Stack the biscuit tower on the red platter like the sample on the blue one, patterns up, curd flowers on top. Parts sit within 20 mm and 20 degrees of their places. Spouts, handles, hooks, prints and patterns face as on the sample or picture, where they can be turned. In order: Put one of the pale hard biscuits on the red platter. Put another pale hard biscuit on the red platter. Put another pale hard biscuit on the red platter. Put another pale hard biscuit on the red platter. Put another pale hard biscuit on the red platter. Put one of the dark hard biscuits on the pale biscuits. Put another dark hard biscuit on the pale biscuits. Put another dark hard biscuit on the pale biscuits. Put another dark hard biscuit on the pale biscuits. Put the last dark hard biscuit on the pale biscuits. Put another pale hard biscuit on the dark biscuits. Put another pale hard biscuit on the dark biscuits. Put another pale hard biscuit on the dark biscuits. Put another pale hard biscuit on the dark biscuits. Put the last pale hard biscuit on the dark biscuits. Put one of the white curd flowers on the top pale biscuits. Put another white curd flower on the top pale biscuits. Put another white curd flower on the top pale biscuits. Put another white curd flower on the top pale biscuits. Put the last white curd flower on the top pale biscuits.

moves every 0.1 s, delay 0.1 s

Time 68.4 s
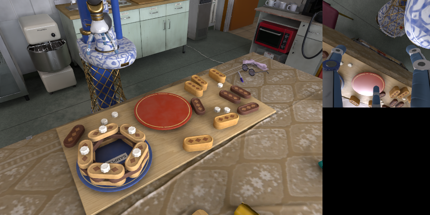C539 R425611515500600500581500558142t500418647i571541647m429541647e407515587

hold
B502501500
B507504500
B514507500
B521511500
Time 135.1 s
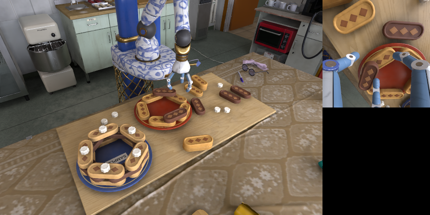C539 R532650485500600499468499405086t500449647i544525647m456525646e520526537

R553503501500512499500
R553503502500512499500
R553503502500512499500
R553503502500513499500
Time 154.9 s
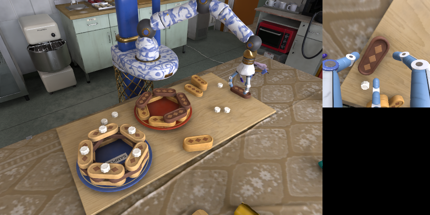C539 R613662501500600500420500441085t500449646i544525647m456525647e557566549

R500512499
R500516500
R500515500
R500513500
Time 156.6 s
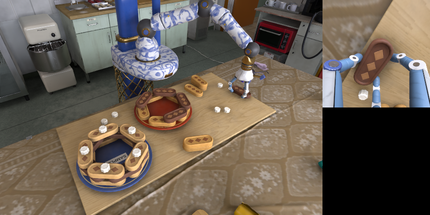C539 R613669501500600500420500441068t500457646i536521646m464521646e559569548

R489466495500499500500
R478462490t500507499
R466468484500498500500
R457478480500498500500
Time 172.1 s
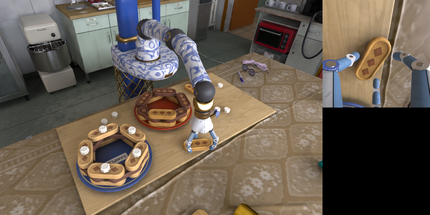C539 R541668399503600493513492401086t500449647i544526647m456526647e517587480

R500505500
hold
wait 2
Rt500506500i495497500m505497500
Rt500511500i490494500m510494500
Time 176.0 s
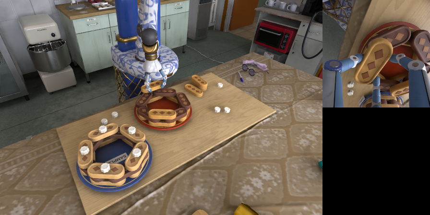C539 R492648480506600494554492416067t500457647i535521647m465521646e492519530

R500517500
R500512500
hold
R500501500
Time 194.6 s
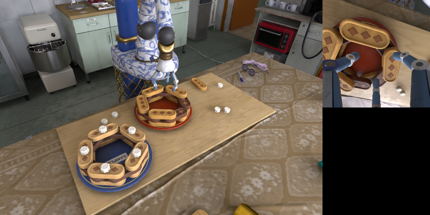C539 R514645483499600499594501534086t500449646i544525647m456526647e495519531

R543503537501496499500
R543502536500496499500
R543502537500496499500
R543502537501496499500
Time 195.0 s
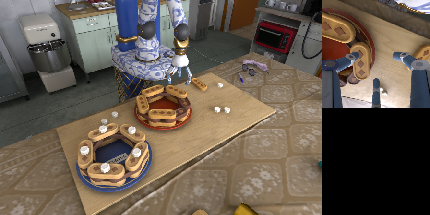C539 R529646497499600499592501539086t500449646i544525647m456526647e498519537

R543503536501496499500
R543503536501496500500
R543505536500496500500e522505509
R543508536500496499500e525507509
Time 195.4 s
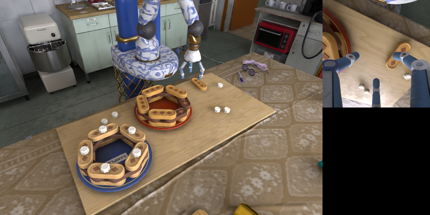C539 R547647513499600499590501544086t500449646i544525647m456526647e506520540

R540517534501497499500e531510505
R534525529501497499500
R522531518
R510531507
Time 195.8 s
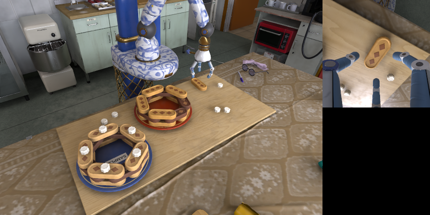C539 R561657525499600499588501548086t500449646i544525647m456526647e520526542

R502520501
hold
hold
hold
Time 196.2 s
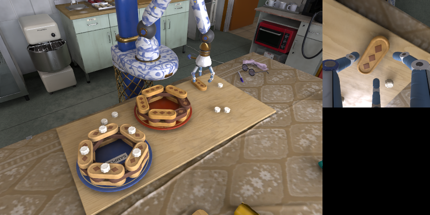C539 R561662525500600500588500548086t500449646i544525647m456526647e524528540

R499506499500502500500
R499513499500504500500
R500516499
R500516500
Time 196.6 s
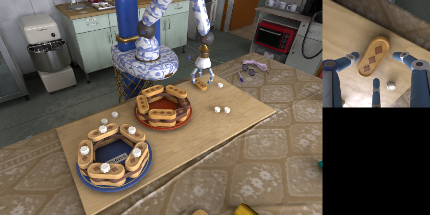C539 R561667525500600500589500545086t500449646i544525647m456526647e527531539

R500513500
R500509500
hold
hold
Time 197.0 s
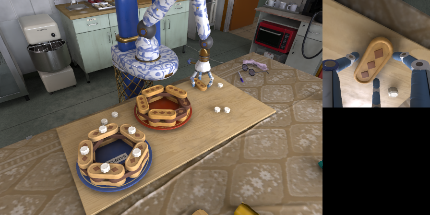C539 R561670525500600500589500545086t500449646i544525647m456526647e530533538

hold
R500500500500501500500t500506500i495497500m505497500
Rt500511500i490494500m510494500
Rt500512500i490494500m510494500
Rt500502500i498499500m502499500
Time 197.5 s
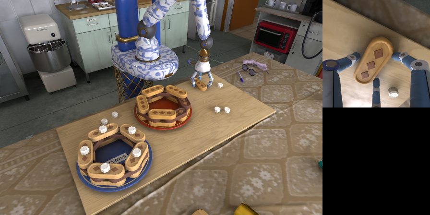C539 R561670525500600500590500544070t500457646i537521647m462522647e530533538

Rt500502500i496498499m504498499
Rt500503499i495497498m505497498
R499493500t500507499i492495498m508495498
R499482500t500508499
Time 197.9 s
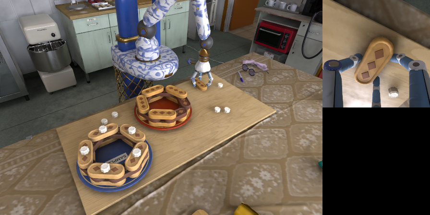C539 R561669525500600500590500544068t500457646i535521646m464521646e529533538

R498469496500501500500
R495459488500503500500
R491457477500507500500i495495499m505495499
R486464466500511500500
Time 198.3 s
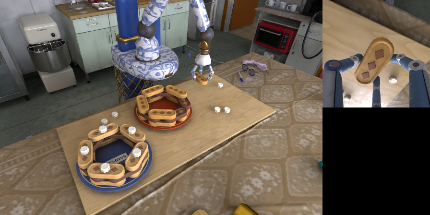C539 R559654520500600500592500539067t500458647i535521646m465521646e517524540

R483473458500514500500
R481480453500515501500
R480485451500516501500
R479488450500516500500
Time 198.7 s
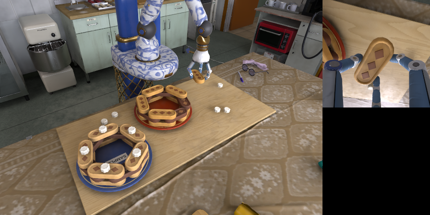C539 R551644498500600500599500516067t500457647i535521646m465521646e509522536

R479488450500516500500
R479488450499516500500
R480488450499516501500
R480488450499516501500e503507484
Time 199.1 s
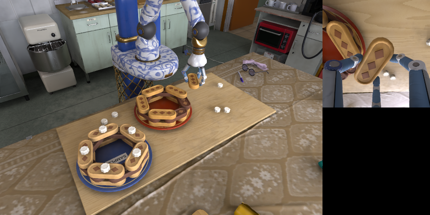C539 R543640480500600500600500496067t500457647i535521646m465521646e508523530

R479489450499516500500e504508482
R479491451500516500500
R480499452500515500500i496494500m504494500
R481511454499514500500
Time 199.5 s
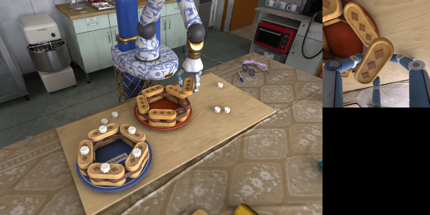C539 R534637456500600501596500471067t500457647i535521646m464521646e509528520

R486522465499511500500
R493529482499506500500
R499525495
R500513501
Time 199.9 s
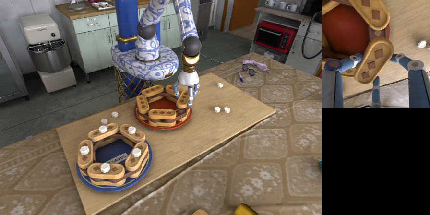C539 R531647449500600500593500463067t500457647i535520647m464520647e513535511

hold
hold
hold
R500508501
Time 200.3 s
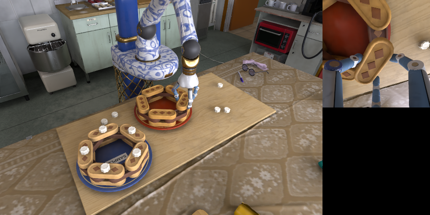C539 R531648449500600500593500463067t500457647i535520647m464520647e513535511

R500516501
R500517501
R500512500
hold
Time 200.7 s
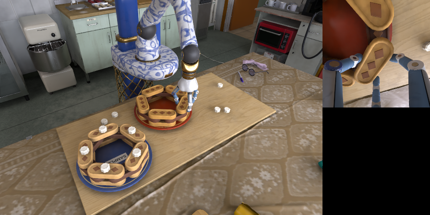C539 R531654450500600500593500463067t500457647i535520647m464520647e514537508

R500502500
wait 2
Rt500505499i497496499m503496499
Rt500502500i499498500m501499500
Rt500499500i501500500m499500500
Rt500499500i501501500m499501500
Rt500498500i502501500m498501500
Rt500498500i503501500m497501500
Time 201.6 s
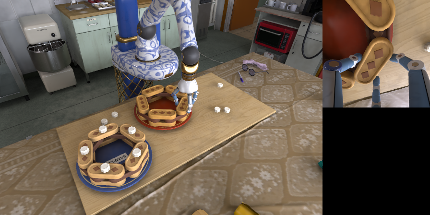C539 R531655450500600500593500463070t500455647i536521647m463521647e514538508

Rt500495500i506503500m494503500
Rt500496500
Rt500498500
hold
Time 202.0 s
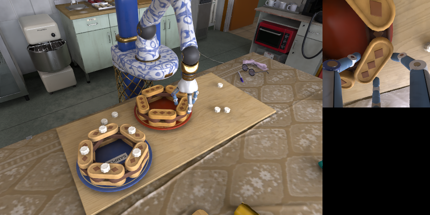C539 R531655450500600500593500463081t500451647i541524647m458524647e514538508

R500497500
R500486500
R501476501
R501481501
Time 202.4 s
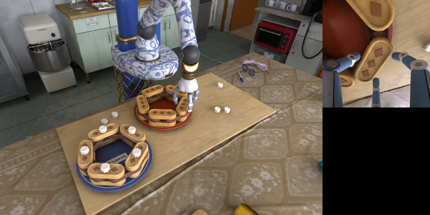C539 R531651449500600500593500463082t500451647i542524647m458524647e513535510

R500492500
hold
hold
R517489504500504500500t500503500i498499500m502499500
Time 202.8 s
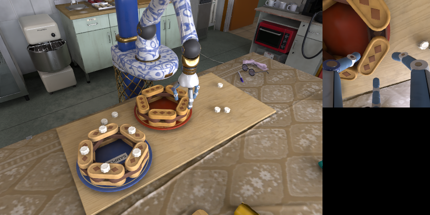C539 R532647450500600500593500463082t500451647i542524647m458524647e512534511

R534480507500507501500t500508500i493496500m507496500
R546488510500509501500t500512500i490494500m510494500
R551504511500510500500t500512500i489494500m511494500e528512507
R553514511500511499500t500512500i489494500m511494500
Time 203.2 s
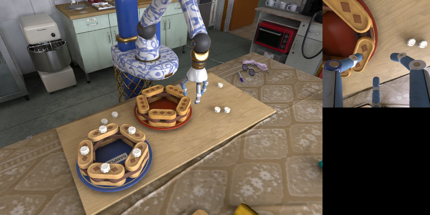C539 R546643453499600500589500454066t500460647i535520647m464520647e520536515

R553517511500511499500t500504499i495498499m505498499
R551518510500511500500t500507498i491495497m509495497
R551519510500510500500t500502500i498499500m503498500
R551520511499510499500t500504499i496497499m504498499
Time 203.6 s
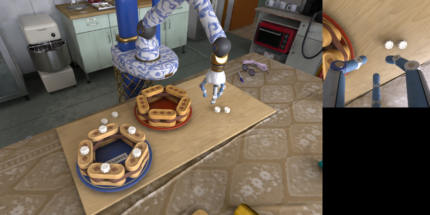C539 R571651458499600501579501439043t500470646i525515645m475515645e533546516

R548522510499510499500t500500501i501500501m499500501
R537523508499508499500
R524523505500505499500
R511514502
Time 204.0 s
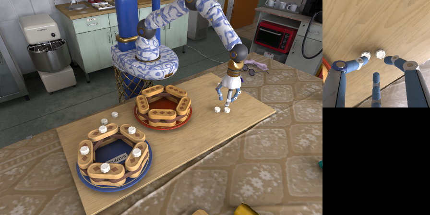C539 R586661462499600500571501430044t500470647i526515646m474515646e542557516

hold
hold
hold
hold
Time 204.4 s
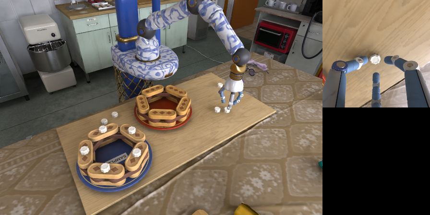C539 R587662462500600500571500430044t500470647i526515646m474515646e543558516

hold
R498506499
R497513498
R498517498
R499516500
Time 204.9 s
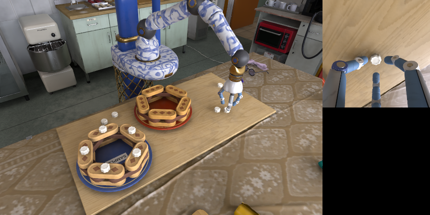C539 R587666462500600500571500430044t500470647i526515646m474515646e543560515

R500512501
R500509500
hold
hold
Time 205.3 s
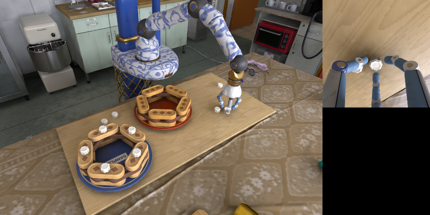C539 R587670462500600500571500430044t500470647i526515646m474515646e544562514

hold
Rt500503500i498499500m502499500
Rt500509500i493496500m507496500
Rt500512500i490494500m510495500
Rt500502500i499499500m501499500
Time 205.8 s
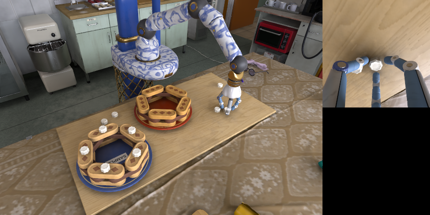C539 R587670462500600500571500430036t500475647i523513646m477513646e544562514

Rt500503499i496498499m503498499
hold
R500498500t500505499i495497499m505497499
R499490500
